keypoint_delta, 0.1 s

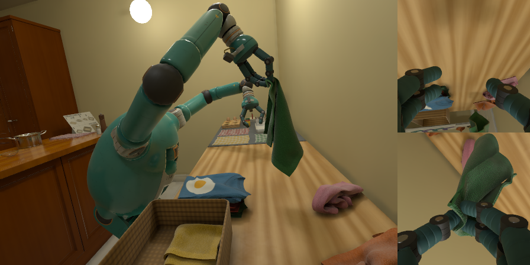R 204 -10 653, 52 85 -12, -51 42 75, 0, tips 0 -12 145, 12 4 147, -12 3 147. L 260 188 1090, -3 82 -57, 96 -13 -24, 50, tips 0 34 145, 12 -33 147, -12 -33 147. Base. Camera 1156, -2 18 98, 99 12 0

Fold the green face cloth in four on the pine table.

R503499537505497502501499498t500515493i500488494m500487494 L498498501499493493499494493t500500500i500500500m500500500 B500500500
